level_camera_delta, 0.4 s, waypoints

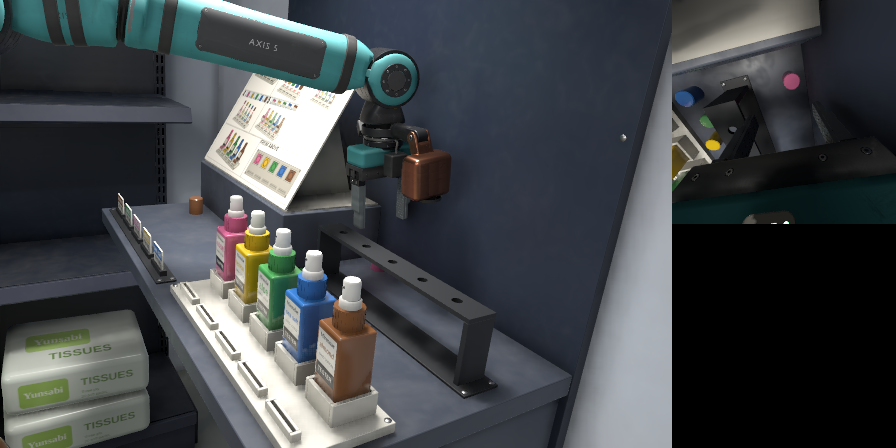R 97 254 855, 9 99 5, 85 -10 52, 76. Camera 1165, 3 31 95, 100 -9 0

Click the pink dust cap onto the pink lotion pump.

R487510524500500500500
